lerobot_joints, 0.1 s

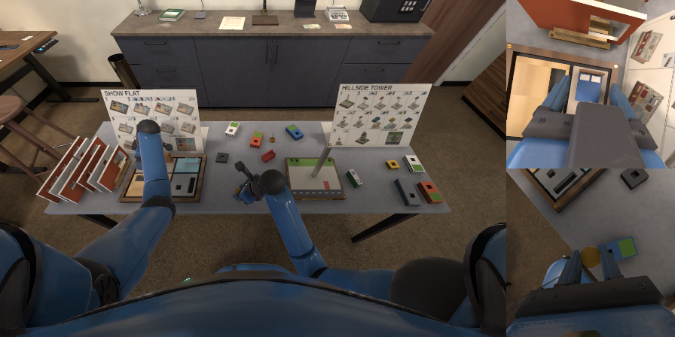R joints -31 1 127 15 -98 158, 417 50 109, 29 46 -84, 85 -53 0, 36. L joints 18 34 72 -30 -93 67, 605 503 70, 2 53 -85, 100 0 2, 76. Torso joints 587. Base. Head 0 56. Camera 101 0 741, 56 0 -83, 0 -100 0
{"right_j1.pos": -30.7, "right_j2.pos": 1.4, "right_j3.pos": 126.8, "right_j4.pos": 14.8, "right_j5.pos": -98.0, "right_j6.pos": 158.5, "right_grip.pos": 39, "left_j1.pos": 18.1, "left_j2.pos": 33.7, "left_j3.pos": 72.0, "left_j4.pos": -29.8, "left_j5.pos": -93.2, "left_j6.pos": 67.1, "left_grip.pos": 81, "t1.pos": 586.6, "forward.pos": 0.0, "left.pos": 0.0, "turn_left.pos": 0.0, "pan.pos": 0.0, "tilt.pos": 56.0}

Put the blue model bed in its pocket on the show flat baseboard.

{"right_j1.pos": -34.6, "right_j2.pos": 6.9, "right_j3.pos": 120.1, "right_j4.pos": 15.3, "right_j5.pos": -97.0, "right_j6.pos": 157.3, "right_grip.pos": 28, "left_j1.pos": 19.6, "left_j2.pos": 30.4, "left_j3.pos": 84.3, "left_j4.pos": -25.1, "left_j5.pos": -97.7, "left_j6.pos": 63.2, "left_grip.pos": 89, "t1.pos": 586.5, "forward.pos": -0.2, "left.pos": 0.2, "turn_left.pos": 0.0, "pan.pos": 0.0, "tilt.pos": 56.0}
